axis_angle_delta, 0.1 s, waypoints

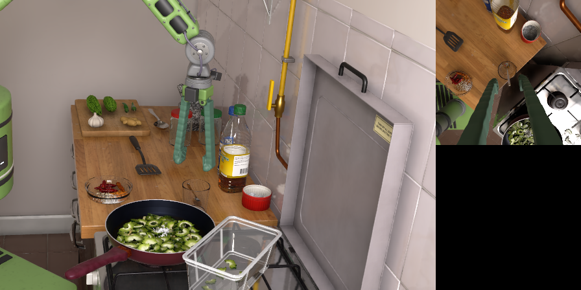R 573 388 182, -1 6 -100, 99 13 0, 65. Camera 1466 -1045 906, -46 81 -37, 85 53 9

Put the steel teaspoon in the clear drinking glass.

position: 0.0 0.1 6.3; rotation: 0.99 0.17 0.01 3.9; gripper: 8.0
